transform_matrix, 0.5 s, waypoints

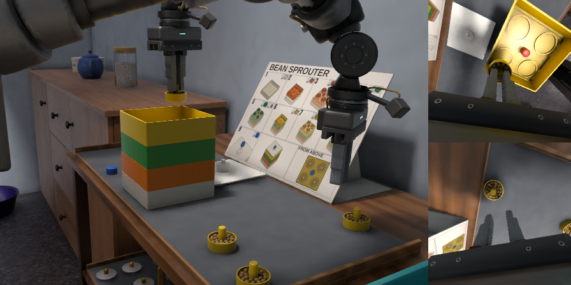R 641 -312 104, -2 2 -100, -87 -50 0, 25. L 476 16 234, 1 0 -100, -97 -26 -1, 10. Camera 99 -833 341, 47 85 -24, 88 -48 1
right matrix: 0.498 -0.867 -0.015 0.641 -0.866 -0.499 0.024 -0.312 -0.028 0.001 -1.000 0.104; gripper: 0.025
left matrix: 0.256 -0.967 0.006 0.476 -0.967 -0.256 0.003 0.016 -0.002 -0.007 -1.000 0.234; gripper: 0.010

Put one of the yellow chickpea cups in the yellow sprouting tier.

right matrix: 0.498 -0.867 0.001 0.663 -0.867 -0.498 -0.003 -0.340 0.003 0.000 -1.000 0.071
left matrix: 0.256 -0.967 0.002 0.470 -0.967 -0.256 -0.002 0.006 0.003 -0.002 -1.000 0.187; gripper: 0.000
